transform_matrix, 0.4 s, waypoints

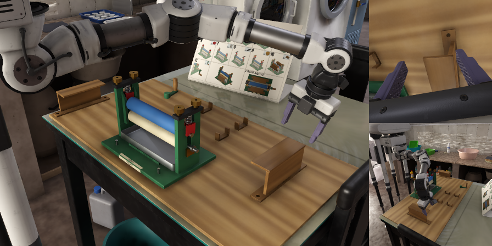R 789 -330 127, 1 26 -97, 3 -97 -26, 78. Base. Camera 5 -724 609, 59 64 -49, 73 -68 0
matrix: 1.000 0.028 0.009 0.789 0.025 -0.966 0.258 -0.330 0.016 -0.257 -0.966 0.127; gripper: 0.078
base: 0.000 0.000 0.000

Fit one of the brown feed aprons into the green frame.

matrix: 1.000 0.026 0.006 0.733 0.024 -0.966 0.257 -0.332 0.013 -0.257 -0.966 0.114
